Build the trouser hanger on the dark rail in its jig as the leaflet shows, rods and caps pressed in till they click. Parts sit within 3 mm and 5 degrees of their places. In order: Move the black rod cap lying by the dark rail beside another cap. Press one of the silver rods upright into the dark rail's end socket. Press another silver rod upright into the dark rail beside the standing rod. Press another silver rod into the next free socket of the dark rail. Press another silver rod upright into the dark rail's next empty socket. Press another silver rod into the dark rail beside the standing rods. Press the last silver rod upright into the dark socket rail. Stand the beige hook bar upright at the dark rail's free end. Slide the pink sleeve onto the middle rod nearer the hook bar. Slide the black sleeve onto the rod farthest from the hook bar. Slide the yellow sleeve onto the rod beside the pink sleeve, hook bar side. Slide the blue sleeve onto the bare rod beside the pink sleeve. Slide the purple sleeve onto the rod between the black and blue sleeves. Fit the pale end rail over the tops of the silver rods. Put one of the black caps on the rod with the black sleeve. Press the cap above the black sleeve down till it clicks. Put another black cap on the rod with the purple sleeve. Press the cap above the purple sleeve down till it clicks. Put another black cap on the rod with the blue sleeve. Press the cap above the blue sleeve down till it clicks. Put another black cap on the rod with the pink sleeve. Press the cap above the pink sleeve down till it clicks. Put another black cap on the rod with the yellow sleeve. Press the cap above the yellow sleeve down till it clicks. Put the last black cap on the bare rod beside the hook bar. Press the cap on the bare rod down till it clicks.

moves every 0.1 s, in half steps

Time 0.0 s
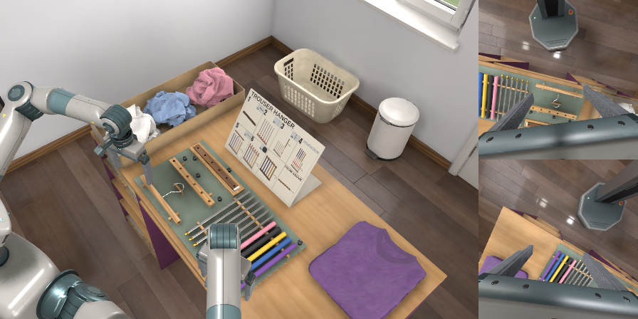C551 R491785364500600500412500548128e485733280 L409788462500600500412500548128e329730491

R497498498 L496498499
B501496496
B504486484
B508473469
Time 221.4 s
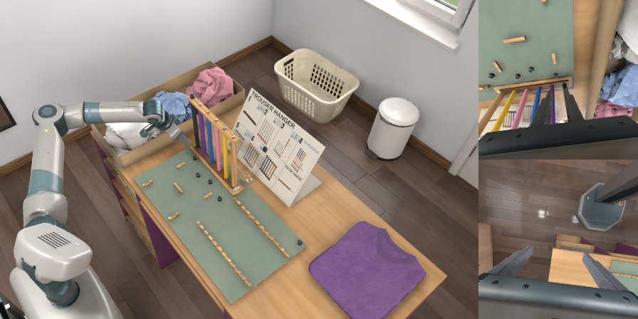C551 R531784286500600500438500578128e494734211 L445828533534590528437500578028e340757494

L535618517507500489500e535540510
L528598512
L514564508
hold
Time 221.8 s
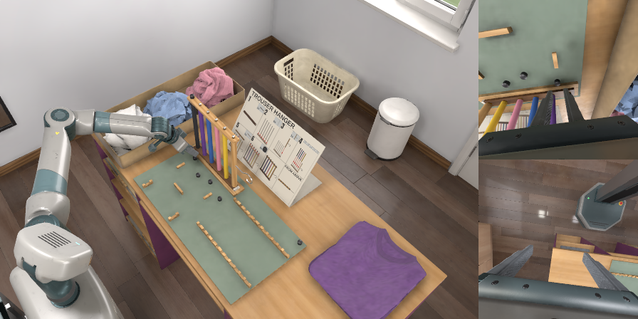C551 R531784286500600500438500578128e494734211 L450845535538587530437500578028e345763496

hold
hold
hold
hold
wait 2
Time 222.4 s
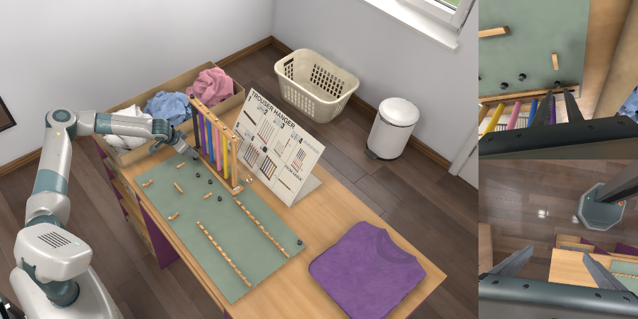C551 R531784286500600500438500578128e494734211 L451847536539587530437500578028e345763496

L500512500
L500528500
L500540500
L500540500
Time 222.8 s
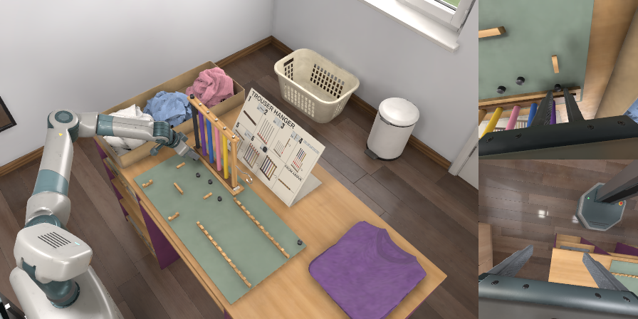C551 R531784286500600500438500578128e494734211 L451852536539587530438500578028e346765496

L500528500
hold
hold
hold
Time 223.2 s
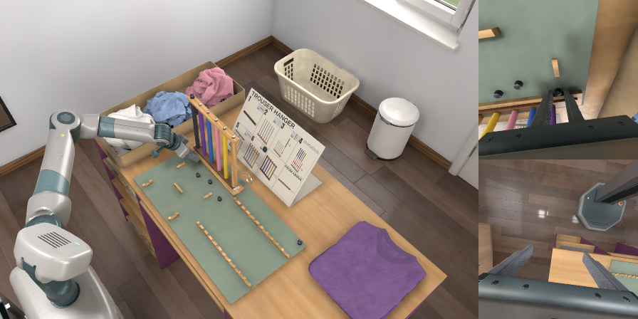C551 R531784286500600500438500578128e494734211 L451855536539587530437501578028e347766496

L497498499502500499472
hold
hold
L499498498
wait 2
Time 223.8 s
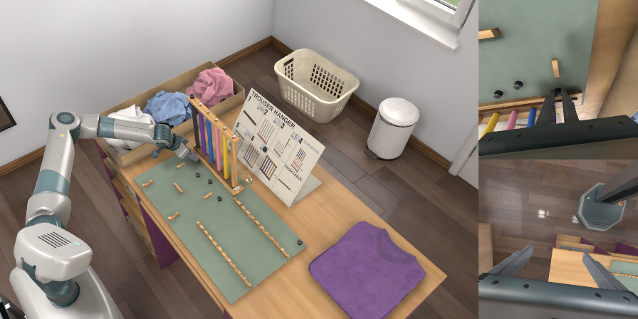C551 R531784286500600500438500578128e494734211 L451855536539587531438500578017e347767496

hold
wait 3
L499476498
L499452498
L498416497e492466498
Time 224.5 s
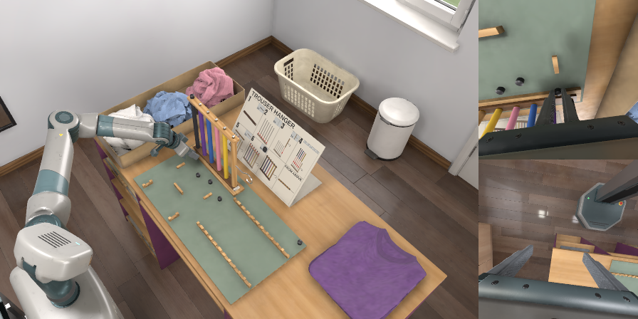C551 R531784286500600500438500578128e494734211 L451850536539587531437500578017e346766496

L497392495
L497372490
L498364488
L497360486
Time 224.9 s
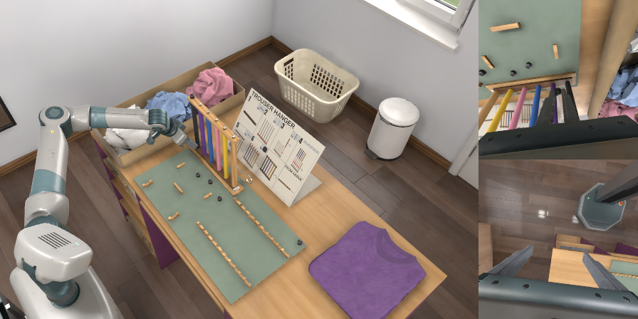C551 R531784286500600500438500578128e494734211 L451829535539587531437500578017e343759495

L498358488e494450494
L498358485e499448494
L498358485e503448494
L498360485e506454494
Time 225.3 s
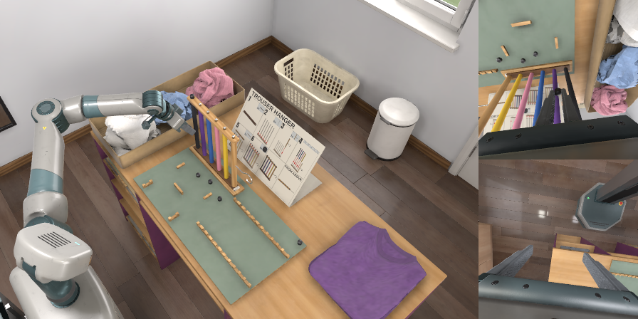C551 R531784286500600500438500578128e494734211 L451806532539587531438500578017e341751494

L497360486e509448492
L498358485
L499358487
L507360492
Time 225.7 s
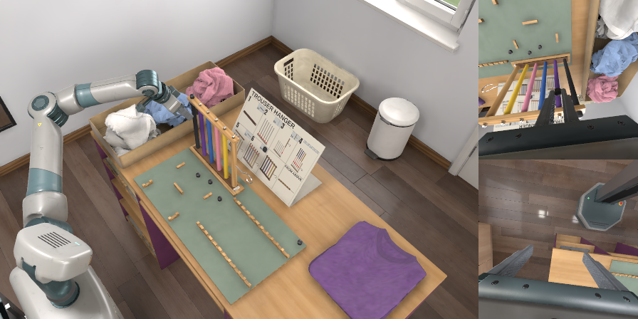C551 R531784286500600500438500578128e494734211 L451785531539587531438500578017e342742492

L517366502
L543398524e570446495
L563440542e586458497
L561490543
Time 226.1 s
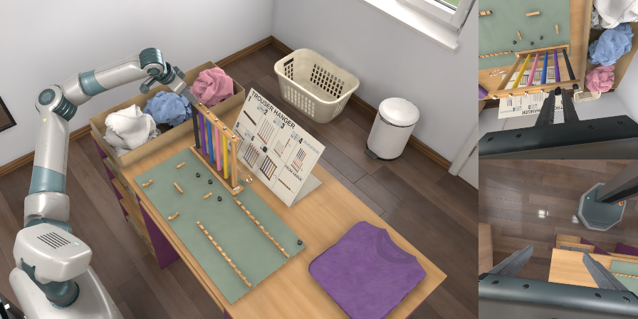C551 R531784286500600500438500578128e494734211 L459767534539587530438501578017e352734492

L543528531
L519532517502500499500
L502520508
hold
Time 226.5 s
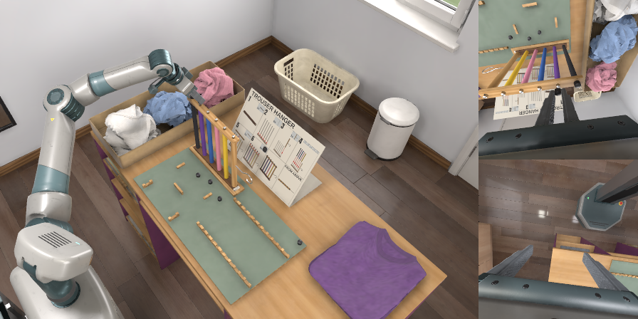C551 R531784286500600500437500578128e494734211 L462771538539587531438500578017e358734492

L497500499
hold
hold
hold
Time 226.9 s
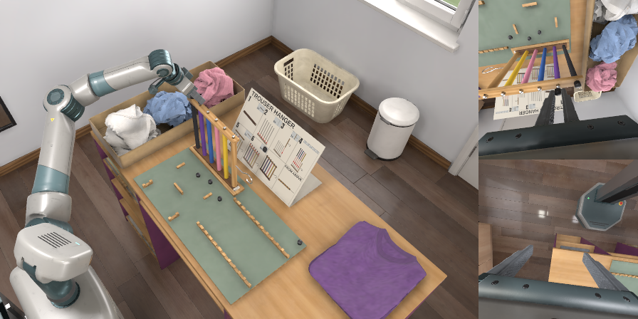C551 R531784286500600500438500578128e494734211 L463771538539587531438500578017e358735492

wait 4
L497498499
hold
hold
L495500498
L493504499
L494510501
L496514500
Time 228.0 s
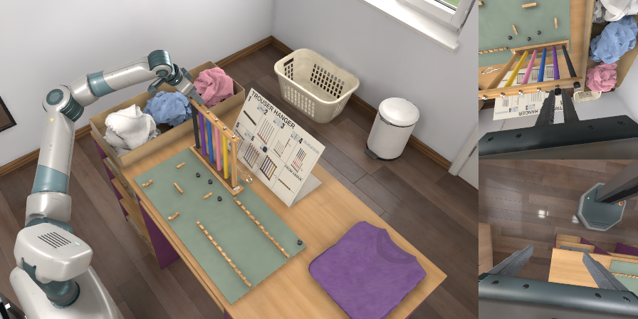C551 R531784286500600500438500578128e494734211 L462772538539587531438500578017e357735492

L497516499
L499516498
hold
L497506499500500500510
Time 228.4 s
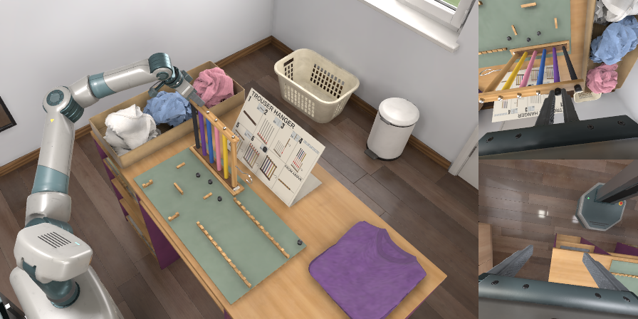C551 R531784286500600500438500578128e494734211 L462775538539587531438500578017e356737493

L497500499500500500508
hold
hold
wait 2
L500496500496500505500
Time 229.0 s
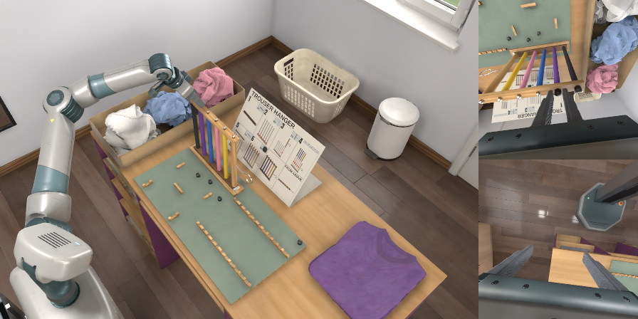C551 R531784286500600500438500578128e494734211 L462775538539587531438500578025e356737493

L501494502493500511500
L504490502486500520500
L505488504480500525500
L506486503476500530500
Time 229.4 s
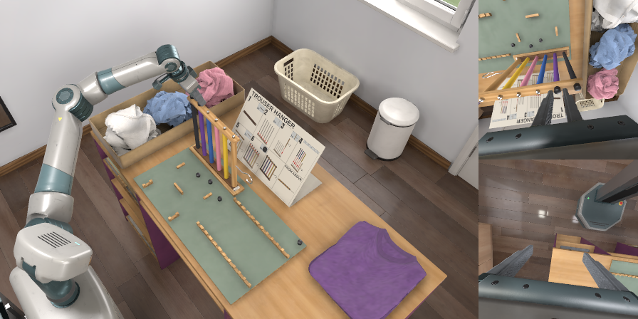C551 R531784286500600500438500578128e494734211 L463774539529593522438500578025e365734492

L505486504476500530500
L504488502480500525500
L500490500486500520500
hold
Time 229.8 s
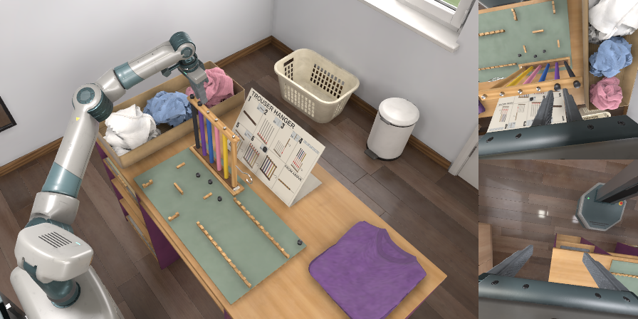C551 R531785286500600500438500578128e494734211 L464772539515598511438501578025e382730489

L497494499497500506500
hold
hold
hold
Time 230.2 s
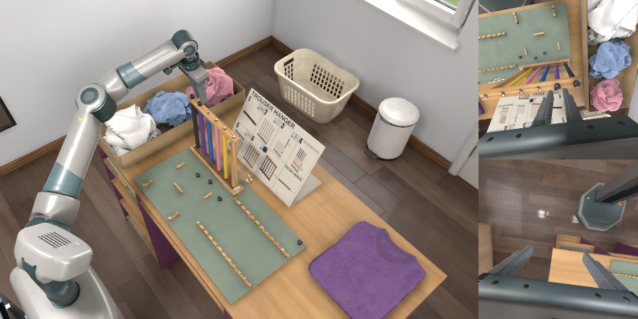C551 R531784286500600500438500578128e494734211 L464772539513599510438500578025e386729488

L497500499500500500475
hold
hold
hold
hold
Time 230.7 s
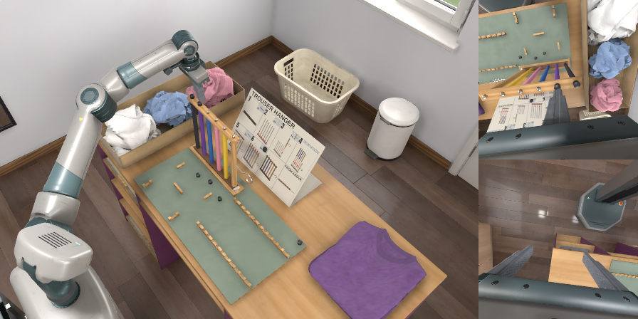C551 R531784286500600500438500578128e494734211 L464772539513599510438500578000e386730488

L497504499e501496497
L497510499
L497520499
L497530499
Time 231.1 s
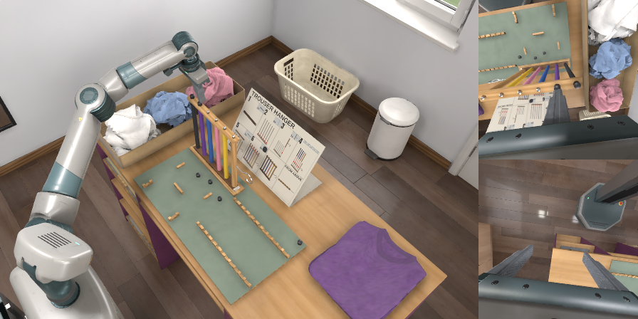C551 R531784285500600500438500578128e494734211 L464773539513599510438500578000e385729488

L497540499
L497548499500500500500
L500548500
L502546503
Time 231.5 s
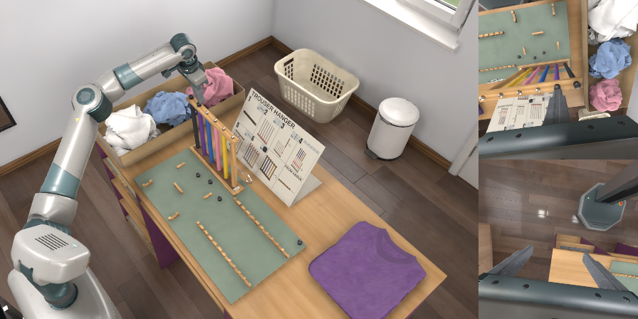C551 R530785285500600500437500578128e494734211 L463773539514598512438500578000e384730489

L503532505
L502516503
L502504503
L500494500
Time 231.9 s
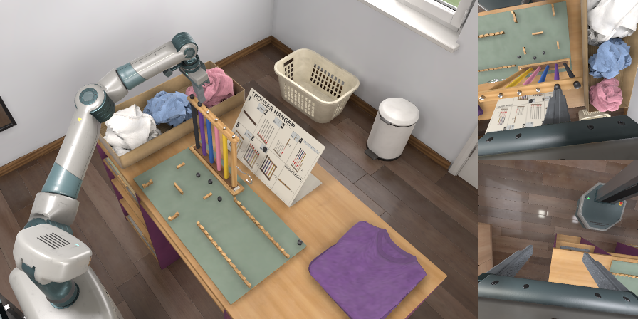C551 R531785285500600500438500578128e494734211 L464773539513598511438500578000e385730488

L497492499
L496490498499500498526
hold
L496494498
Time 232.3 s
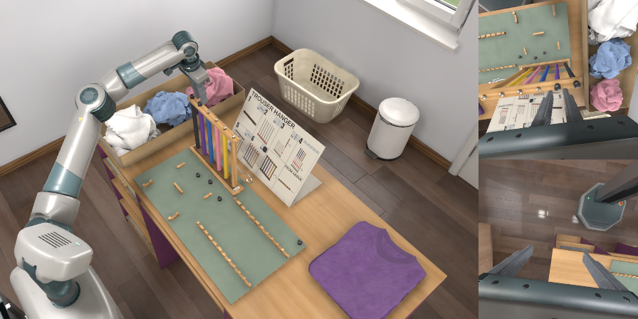C551 R531784285500600500438500578128e494734211 L464772539513599510438500578026e385729488

hold
hold
L496508498
L494516497
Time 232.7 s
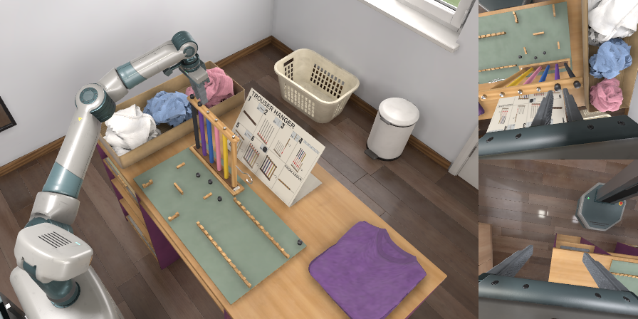C551 R531784286500600500438500578128e494734211 L464773539514599510438500578026e385729488

L493520495
L491520496
hold
hold
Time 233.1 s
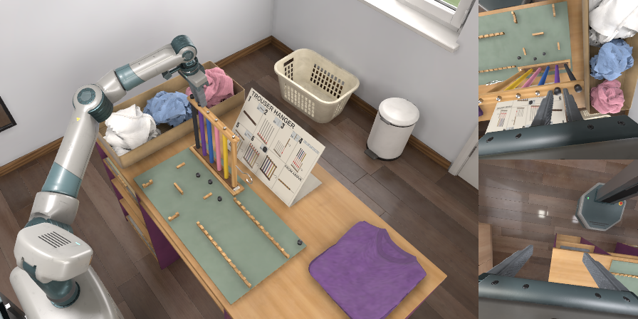C551 R531784286500600500438500578128e494734211 L463776539514599510438500578026e382731489

hold
hold
L497500499500500500474
hold
hold
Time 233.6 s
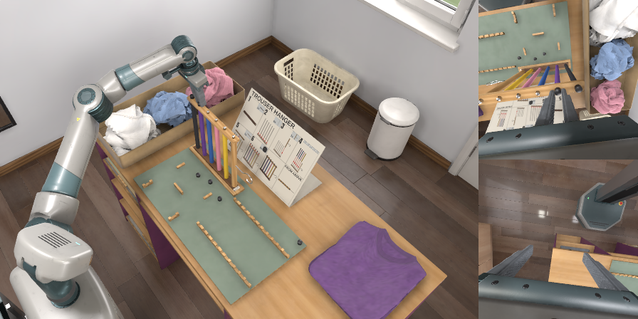C551 R531784286500600500438500578128e494734211 L463776538514599510438500578017e382731490

hold
L497498499
L497494499
L497492499
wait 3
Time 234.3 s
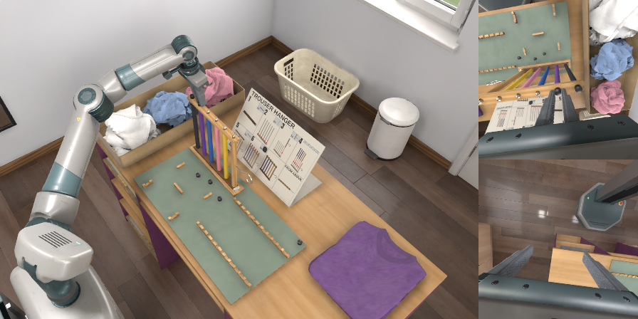C551 R531784286500600500438500578128e494734211 L463776539513599510438500578017e383731489

L496496498
L496498498500500500511
hold
L497500499
hold
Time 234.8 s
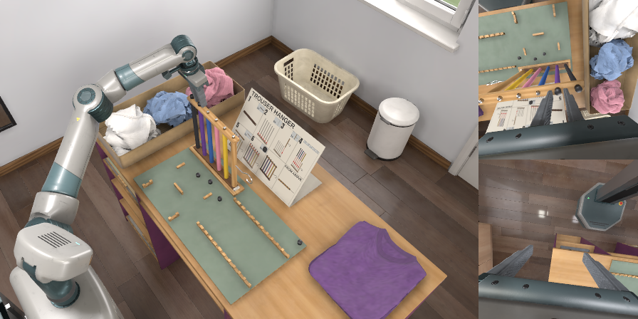C551 R531784286500600500438500578128e494734211 L463776538514599510438500578028e383731489

hold
L497500499
hold
hold
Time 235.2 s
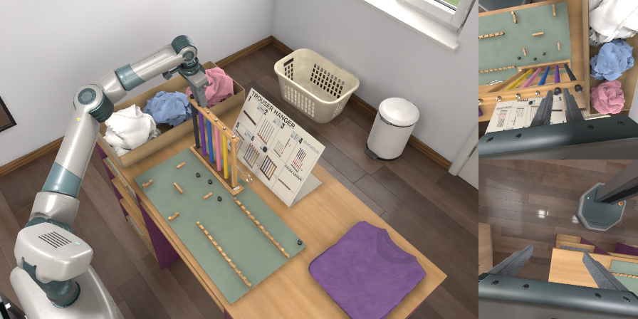C551 R531785286500600500438500578128e494734211 L463776539513599510438500578028e383731489

L496480498
L492464493e504478491
L480462477502500499500
L463478459502500496500
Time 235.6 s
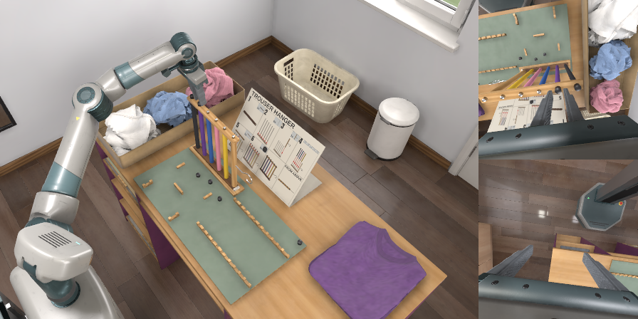C551 R531785286500600500438500578128e494734211 L462772537513599510438500578028e382729489

L449516442504500495500
L442554434503500494500
L442584430503500494500
L449600430503500494500e401552517
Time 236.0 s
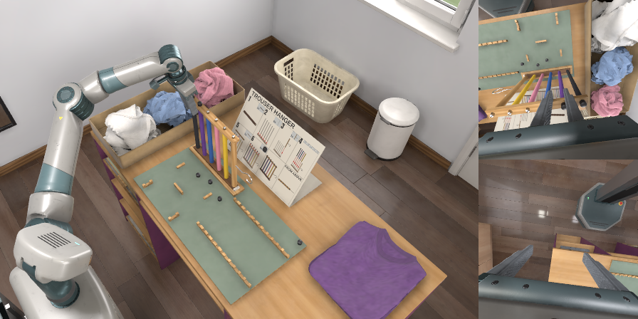C551 R531784285500600500438500578128e494734211 L455776529516598513438500578028e364733492

L458610434503500494500e415550512
L467616438502500495500e432550509
L478620448502500495500e449550508
L487624457503500494500
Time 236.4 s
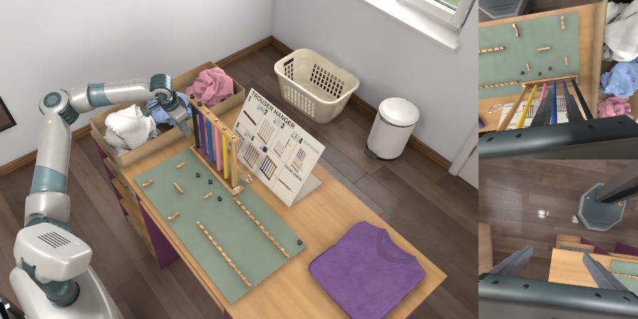C551 R531784286500600500438500578128e494734211 L448795518519597516437500578028e351741494

L499628466503500494500
L511628475503502494500
L522628485503502494500e512546509
L528628493503500494500e524544509
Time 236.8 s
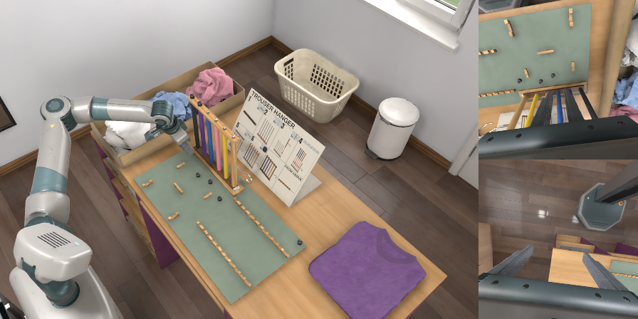C551 R531784286500600500438500578128e494734211 L449819513523596518438500578028e349750495

L534626499503500494500e535546510
L536622503503500494500e540546510
L530608504e536540507
L520588503502500496500
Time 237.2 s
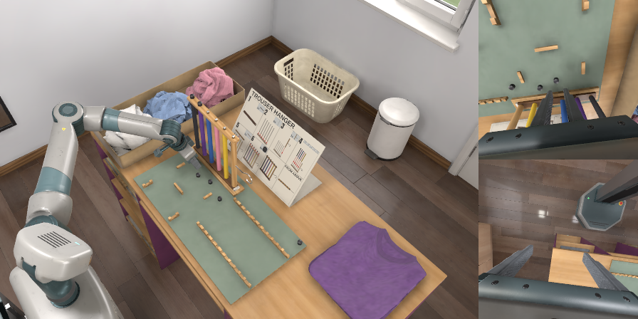C551 R531784286500600500438500578128e494734211 L455840513525595520437500578028e355757497

L510556501
hold
hold
hold
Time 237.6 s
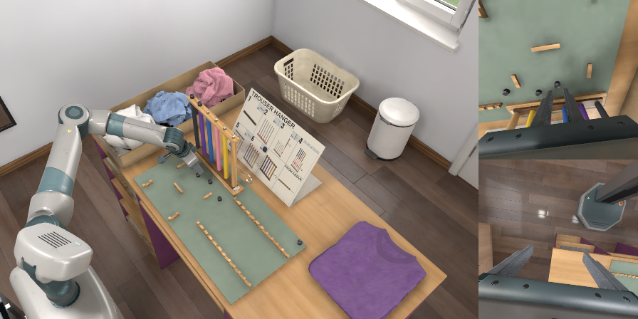C551 R531784286500600500438500578128e494734211 L457847513526594521438500578028e357760497

hold
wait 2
L500514500
L500528500
L500540500
